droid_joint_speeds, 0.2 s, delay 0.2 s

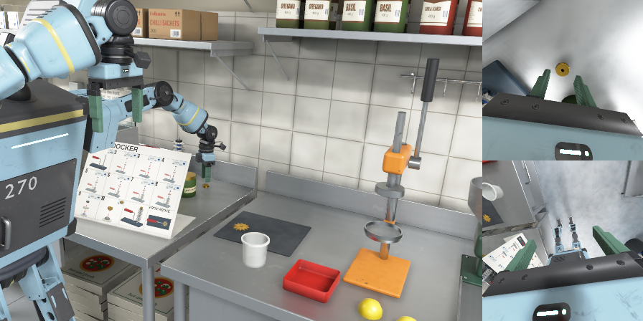R joints 136 13 -79 72 -63 115 -112, 429 -52 491, 0 0 -100, 0 -100 0, 110. L joints -2 107 -58 59 -20 49 160, 146 815 50, -1 0 -100, 74 -67 -1, 46. Torso joints 491. Base. Camera 1030 -730 684, -40 87 -29, 90 43 5

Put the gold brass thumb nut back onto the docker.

[0.00, -0.01, 0.00, -0.01, 0.00, 0.00, 0.00, 0.00, -0.10, -0.15, 0.16, -0.14, -0.11, 0.01, 0.03, 0.58, 0.000, 0.000, 0.000, 0.00]
